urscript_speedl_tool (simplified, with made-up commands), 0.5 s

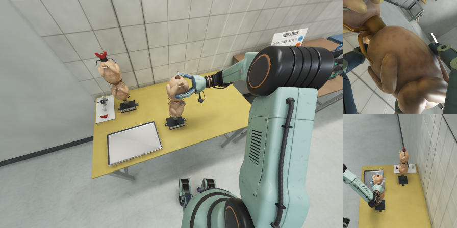R 26 423 443, -98 18 -13, -12 -92 -36, 99, tips 0 -60 147, 52 29 147, -45 27 147. Base. Head 0 56. Camera 754, 0 83 56, 100 0 0

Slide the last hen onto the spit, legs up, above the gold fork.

speedl(in_tool([0.001, -0.002, 0.000, 0.00, 0.00, 0.00]), a=5)
rq_move(43)
set_thumb([-0.004, -0.055, 0.000])
set_index([0.087, 0.040, 0.008])
set_middle([-0.075, 0.023, 0.006])
set_base([0.000, 0.000, 0.000])
set_head([0.00, 0.00])
